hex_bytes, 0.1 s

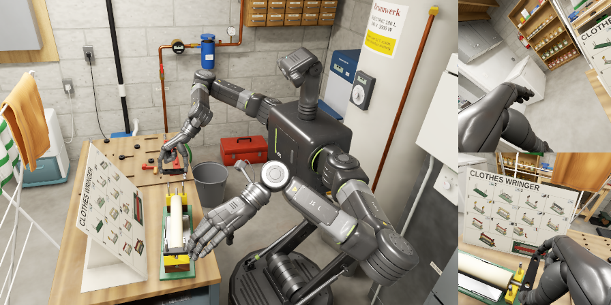R -181 699 975, 5 90 -44, -99 0 -12, 49, tips 15 3 124, 15 89 125, 7 45 63, -10 42 56, -22 42 51. L -25 609 546, -29 94 -19, 78 34 52, 96, tips 15 12 123, 21 -106 124, 4 -106 125, -13 -107 122, -28 -104 102. Base. Camera 881, 2 54 84, 100 -3 0

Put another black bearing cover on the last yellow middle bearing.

80A7F87FD800800800A55800800800800800800800800800800800800800800800800800800800800800000800800800800800800800800800800800800800800800800800800
